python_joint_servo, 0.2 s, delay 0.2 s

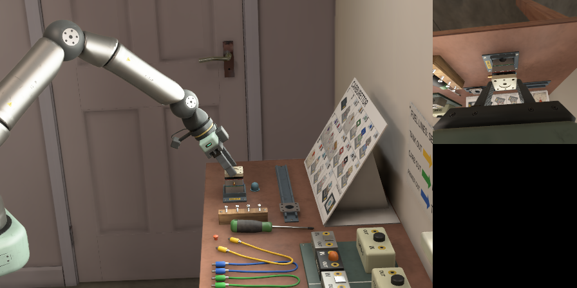R joints -19 51 -25 86 -2 21 43, 730 -45 83, 43 -30 -85, 57 82 0, 50. Torso joints 579. Base. Camera -308 -1557 845, 51 78 -35, 82 -56 -5
arm.servo_j([-0.325, 0.891, -0.443, 1.497, -0.036, 0.367, 0.754])
arm.gripper.move(0.050)
torso.move(0.579)
base.move(0.000, 0.000, 0.000)

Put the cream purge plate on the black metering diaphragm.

arm.servo_j([-0.325, 0.900, -0.443, 1.499, -0.035, 0.357, 0.756])
arm.gripper.move(0.047)
